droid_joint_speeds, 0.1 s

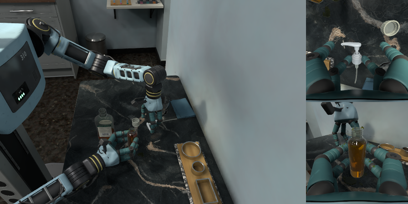R joints -4 42 -40 116 53 4 65, 452 -43 102, 71 71 -4, 71 -71 1, 30, tips 19 -23 131, 19 24 131, -19 24 131, -19 -23 131. L joints 50 13 -43 77 48 -104 -27, 529 80 73, -3 -13 -99, -38 92 -11, 90, tips 18 53 131, 19 -53 131, -19 -18 134, -19 17 134. Torso joints 614. Base. Camera 520 -533 717, 1 76 -65, 100 1 3

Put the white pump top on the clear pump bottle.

[0.00, 0.00, 0.00, 0.00, 0.00, 0.00, 0.00, 0.86, 0.000, 0.000, 0.000, 0.000, 0.000, 0.000, 0.000, 0.000, 0.000, 0.000, 0.000, 0.000, -0.42, 0.10, 0.63, 0.17, 0.41, 0.29, 0.43, 0.19, 0.000, 0.000, 0.000, 0.000, 0.000, 0.000, 0.000, 0.000, 0.000, 0.000, 0.000, 0.000, 0.000, 0.000, 0.000, 0.00]
